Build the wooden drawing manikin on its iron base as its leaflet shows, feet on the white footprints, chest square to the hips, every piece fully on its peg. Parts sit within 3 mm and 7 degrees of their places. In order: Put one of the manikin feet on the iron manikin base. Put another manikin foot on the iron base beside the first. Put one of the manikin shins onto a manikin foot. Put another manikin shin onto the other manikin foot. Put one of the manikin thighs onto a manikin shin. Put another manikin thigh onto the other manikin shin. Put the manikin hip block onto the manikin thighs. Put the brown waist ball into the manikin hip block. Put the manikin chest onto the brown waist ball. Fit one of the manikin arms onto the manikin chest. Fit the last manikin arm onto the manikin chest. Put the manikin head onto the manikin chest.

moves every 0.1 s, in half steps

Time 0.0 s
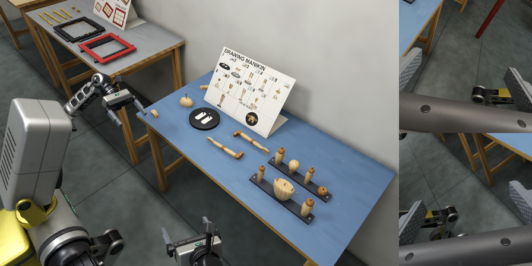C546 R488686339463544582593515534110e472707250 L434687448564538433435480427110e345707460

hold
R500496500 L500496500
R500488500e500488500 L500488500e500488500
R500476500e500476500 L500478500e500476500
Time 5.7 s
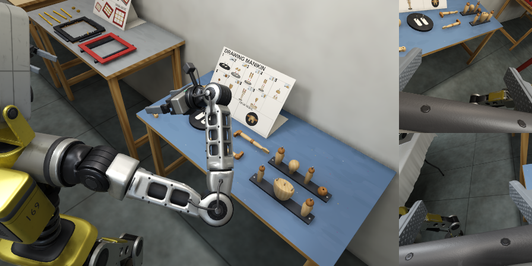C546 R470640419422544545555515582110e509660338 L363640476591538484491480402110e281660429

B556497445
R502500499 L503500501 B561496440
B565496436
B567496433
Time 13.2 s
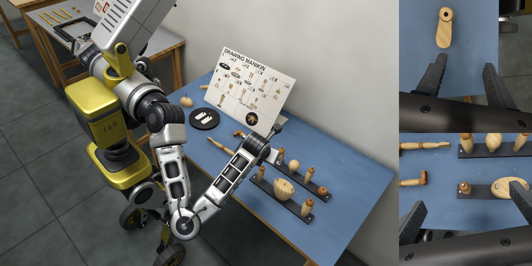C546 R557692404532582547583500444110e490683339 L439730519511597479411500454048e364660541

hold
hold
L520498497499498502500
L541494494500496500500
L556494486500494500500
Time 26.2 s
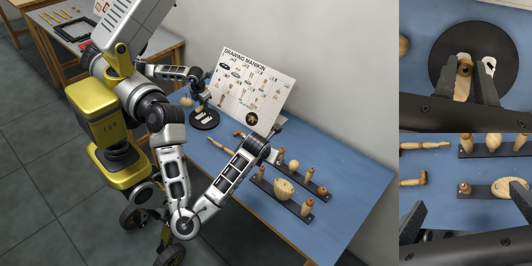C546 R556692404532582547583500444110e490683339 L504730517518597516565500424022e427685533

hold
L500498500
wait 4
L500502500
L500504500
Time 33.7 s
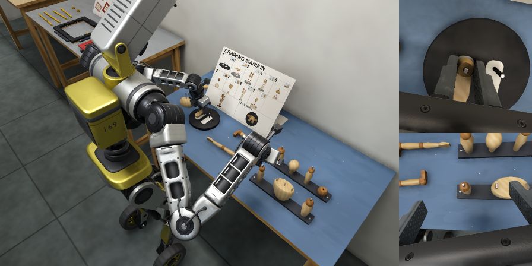C546 R556692404532582547583500444110e490683339 L503738516521596518565500424022e424688531

L500510500
L500512500
L500512500
L500508500
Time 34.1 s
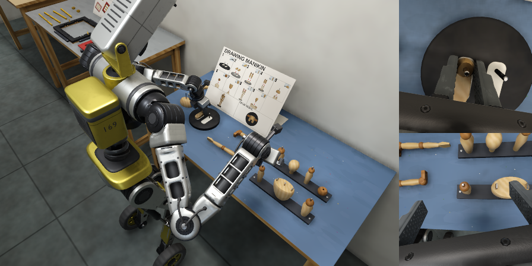C546 R556692404532582547583500444110e490683339 L503740516521596518565500424022e424688531

L500500500
hold
hold
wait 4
L502500501500500500510
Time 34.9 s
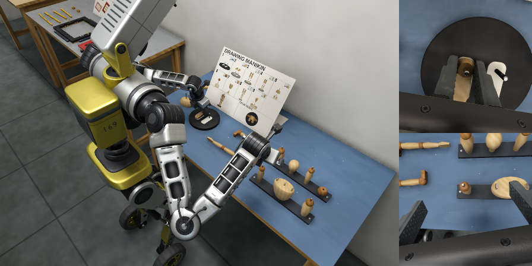C546 R556692404532582547583500444110e490683339 L503740516521596518565500424022e424688531

L502500501500500500509
hold
hold
L501496498
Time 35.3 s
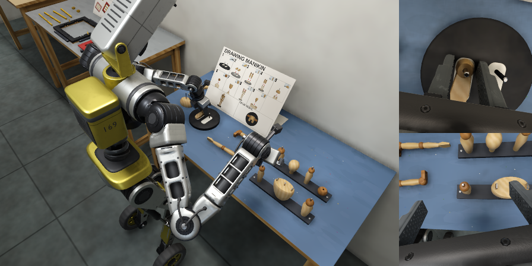C546 R556692404532582547583500444110e490683339 L504740517521596518565500424031e424688531

L498482496
L492466494500500500517
L488450496
L487440508500502500500
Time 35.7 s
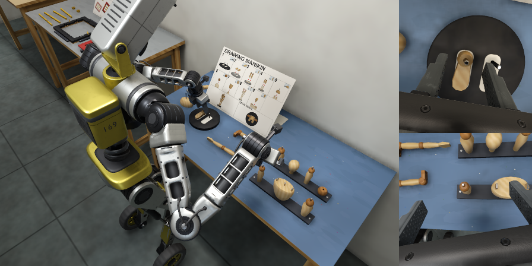C546 R556692404532582547583500444110e490683339 L502732516521596518565500424048e424687532

L490454549500510500500
L493476590499518502500
L495488611499522502500
L495492614499524502500
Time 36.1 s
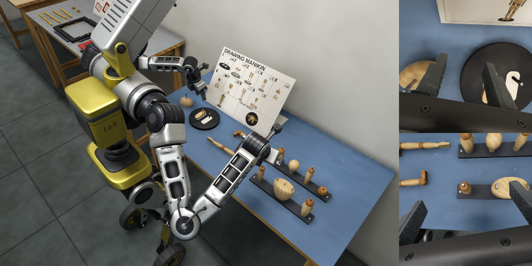C546 R556692404532582547583500444110e490683339 L500726535522596514554500416048e418680540

L495496614499524502500
L496498617499522502500
L495504614502522501500
L495508607502522501500
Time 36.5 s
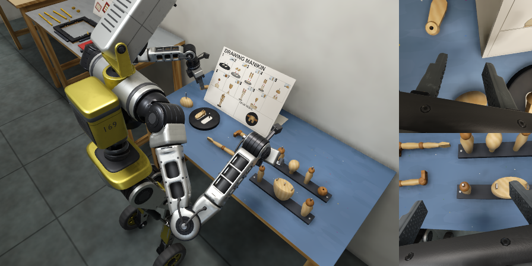C546 R556692404532582547583500444110e490683339 L499727560523597510539500408048e415674545

L495508590500518500500
L496506571500514500500
L498504548502510501500
L499504529502506501500
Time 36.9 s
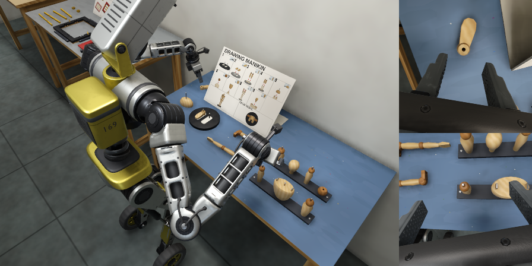C546 R556692404532582547583500444110e490683339 L499728574523597507530500404048e418671546

L501502513
hold
L498500499500500500500
hold
L500504500
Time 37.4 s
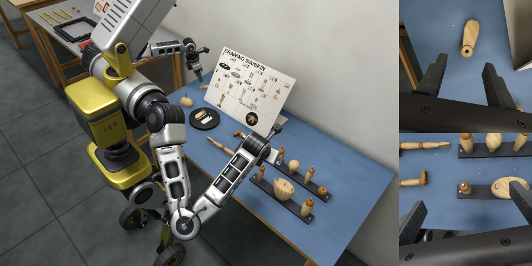C546 R556692404532582547583500444110e490683339 L499728575523597507529500404048e418670546

L503516500
L506530499500502500500
L507542500
L510546500500502500500
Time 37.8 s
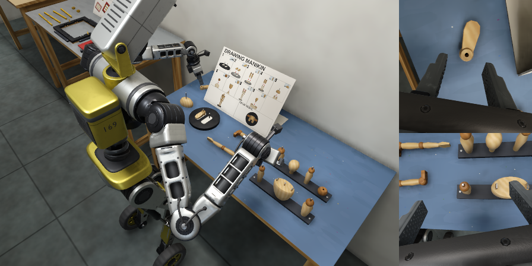C546 R556692404532582547583500444110e490683339 L500734575523597507528500404048e420672544

L510546500
L509540501
L506530502
L506522502
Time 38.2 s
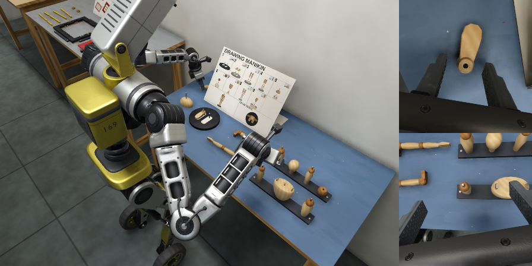C546 R556692404532582547583500444110e490683339 L502743575523597506528500404048e425674541

hold
hold
hold
hold
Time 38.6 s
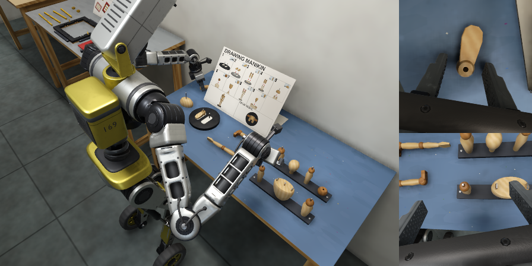C546 R556692404532582547583500444110e490683339 L502744575523597507528500404048e426675541

L500500500500500500460
L500500500500500500460
L500500500500500500470
hold
L500498500
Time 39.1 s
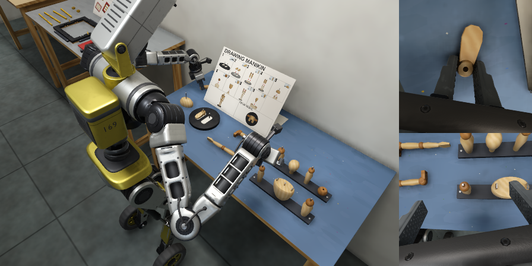C546 R556692404532582547583500444110e490683339 L502744575523597507528500404022e426675541

L500484500
L500462497
L495436489
L489416480
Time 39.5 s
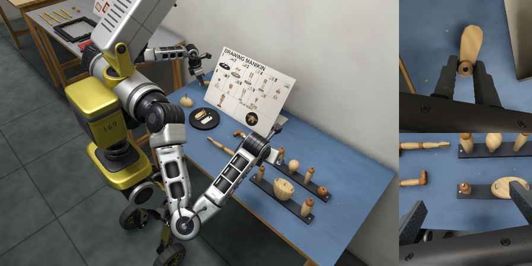C546 R557692404532582547583500444110e490683339 L501734573523597507528500404022e422673543

L482404463
L474398447
L469396439
L470396435497504500500
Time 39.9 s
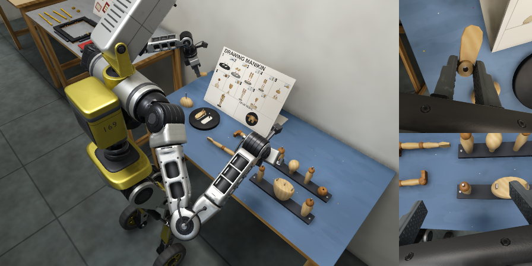C546 R556692404532582547583500444110e490683339 L496712562524597507527501404022e412667548

L471400430499514502500
L474408426499524502500
L481426423499540502500e495484507
L488448423499556502500
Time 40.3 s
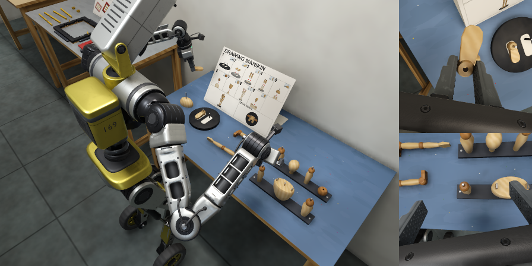C546 R556692404532582547583500444110e490683339 L491694546524597502504501400022e408662551

L497470432499564502500
L500488441497564500500
L501498447497562500500
L501500450500562500500
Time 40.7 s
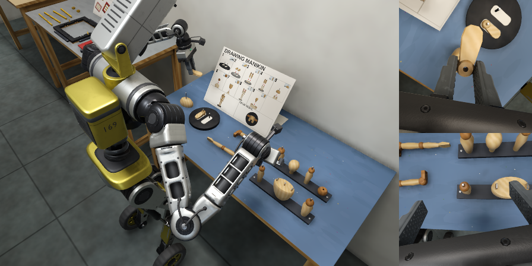C546 R556692404532582547583500444110e490683339 L490691534522597490458500409022e410661551

L503500451500562500500
L503500451500562500500
L500500451500562500500
L500500451500562500500
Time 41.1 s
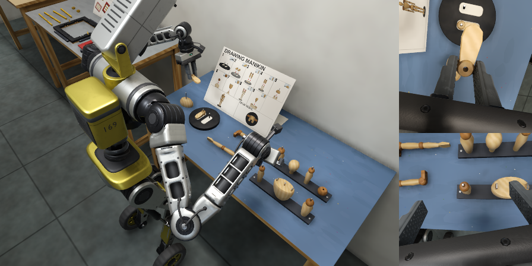C546 R556692404532582547583500444110e490683339 L491691523515597481421500438022e415661550

L499500453500562500500
L499500453499562502500
L500500456499562502500e533488494
L500500456500562500500e532480496
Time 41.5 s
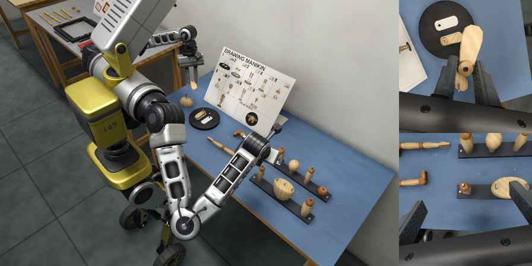C546 R557692404532582547583500444110e490683339 L490691513504597476402500481022e422660549

L498500454500562500500e533482494
L498500454500562500500e536474494
L500502458500562500500e536480491
L505508462500562500500e537480489
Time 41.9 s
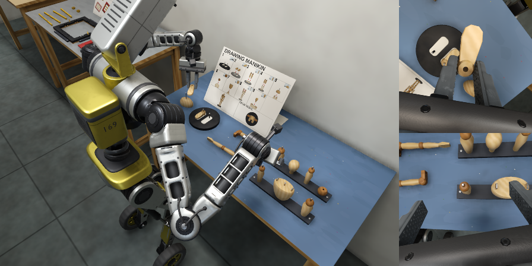C546 R556692404532582547583500444110e490683339 L490692503493597477404500528022e430655547

L514528473500562500500e540486484
L529550491500560500500e542500478
L544574511500548500500
L554592531500536500500
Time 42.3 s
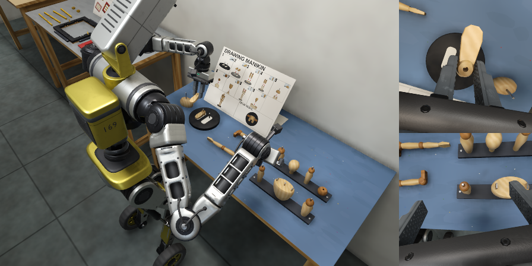C546 R556692404532582547583500444110e490683339 L498704503484597481423499563022e439655542

L556598542498526499500
L556596542500520497500
L545586527502514497500
L533572506502510497500
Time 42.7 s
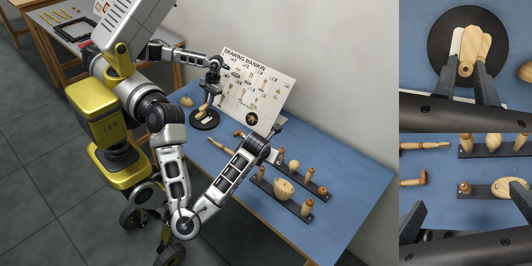C546 R557692404532582547583500444110e490683339 L508724509482597483432500574022e447662535

L519548491501504498500
L508528489
L503512492
hold
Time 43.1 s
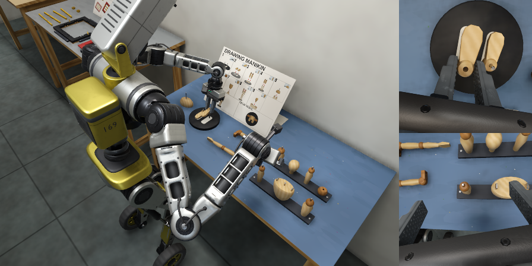C546 R556692404532582547583500444110e490683339 L510729507482597484433500574022e450664531

hold
L500500500
hold
L500502500
L498504499
L500506497502500501500
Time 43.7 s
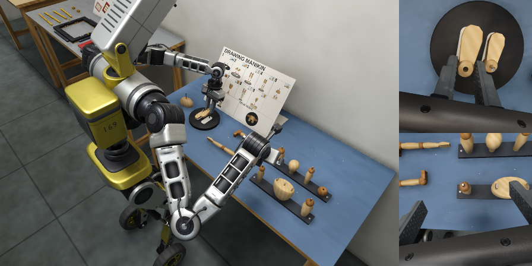C546 R556692404532582547583500444110e490683339 L510730507482597484433500574022e450665531

L501508498
L500508500
L500510500
L500510500
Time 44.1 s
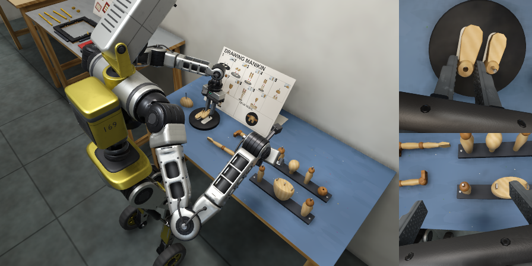C546 R556692404532582547583500444110e490683339 L510732507482597484433499574022e450665530

L500510500
L500510500
L498512499
L498512499
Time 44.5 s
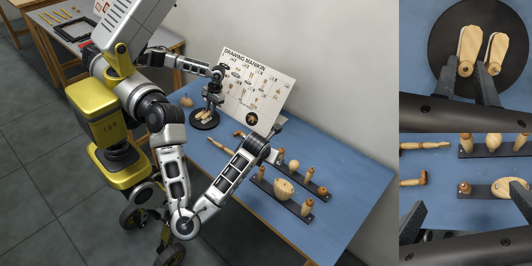C546 R556692404532582547583500444110e490683339 L510734507482597485433499574022e450666529

L498512499
L498512499
L498510499
L498512499
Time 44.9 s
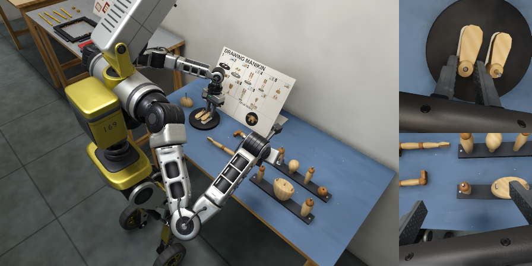C546 R557692404532582547583500444110e490683339 L510736507482597485433499574022e450667529

L498512499
L498512499
L498512499
L498512499
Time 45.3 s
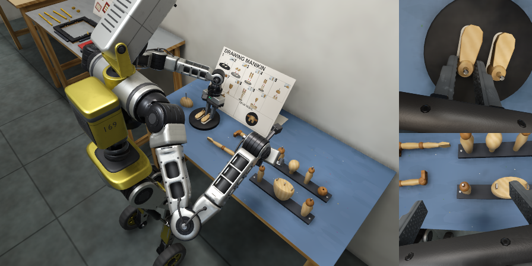C546 R556692404532582547583500444110e490683339 L510739507482597485433499574022e450668528

L498510499
L498510499
L498510499
L498508499
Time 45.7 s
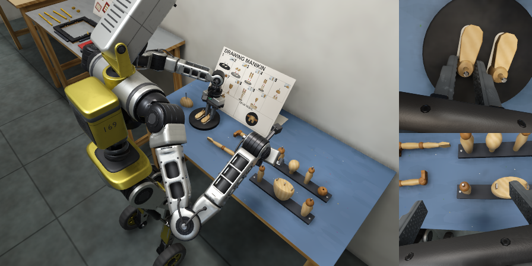C546 R556692404532582547583500444110e490683339 L510740507482597484433499574022e451669527

L500500500
hold
hold
hold
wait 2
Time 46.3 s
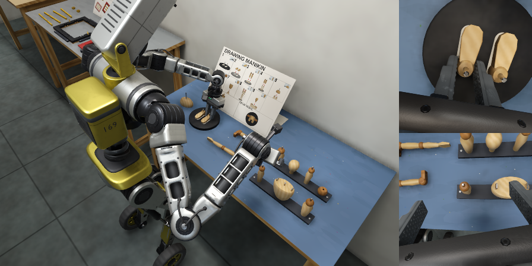C546 R556692404532582547583500444110e490683339 L510740507482597484433499574022e451669527

R502502501500500500460
R507518505499506502460 L498500499500496500500
R513538509495514504461 L498500499500494500510
R514566515491522509500 L498500499500496500509
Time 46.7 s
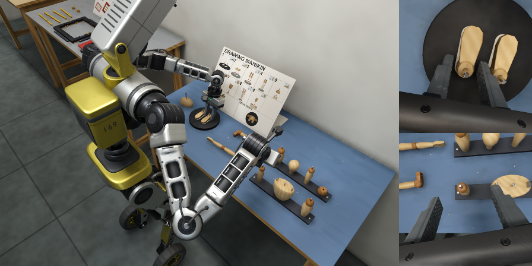C546 R558698406533584543579500438051e491683339 L510740507482597484431499572031e450669527

R509588519489528509500 L500496500
R496588517490526507500 L505482503
R482572512493522507500 L507462507
R481550506495514504500 L504444512498496499500
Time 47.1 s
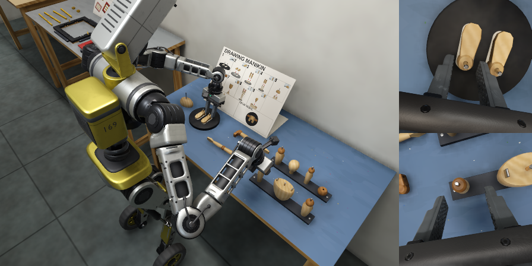C546 R557715409535589531566500425050e490685341 L511734508483597484430499572031e450667529

R487530505496508502500 L495438518497490500500
R493514503499504502500 L467446533493472500500
R497504500 L439458545488452499500
L420466554486442500500
